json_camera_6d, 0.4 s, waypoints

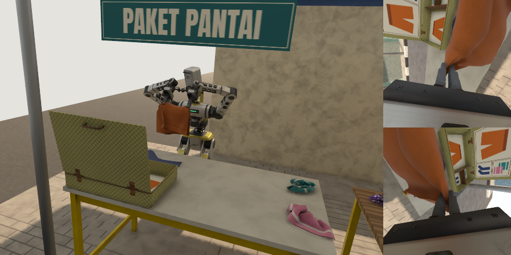R -207 -178 2036, -29 85 -44, -20 -50 -84, 9. L -24 -150 1975, -29 85 -44, 20 50 84, 7. Base. Camera 808, 6 -96 -28
{"right": {"position": [-0.207, -0.178, 2.036], "rotation": [0.936, 0.154, -0.316, -0.202, -0.501, -0.842], "gripper": 0.009}, "left": {"position": [-0.024, -0.150, 1.975], "rotation": [-0.936, -0.152, 0.319, 0.204, 0.504, 0.839], "gripper": 0.007}, "base": [0.000, 0.000, 0.000]}

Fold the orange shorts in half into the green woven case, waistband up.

{"right": {"position": [-0.208, -0.177, 2.035], "rotation": [0.936, 0.153, -0.316, -0.201, -0.504, -0.840], "gripper": 0.005}, "left": {"position": [-0.025, -0.149, 1.974], "rotation": [-0.939, -0.146, 0.311, 0.199, 0.504, 0.840], "gripper": 0.006}, "base": [0.100, 0.000, -0.003]}
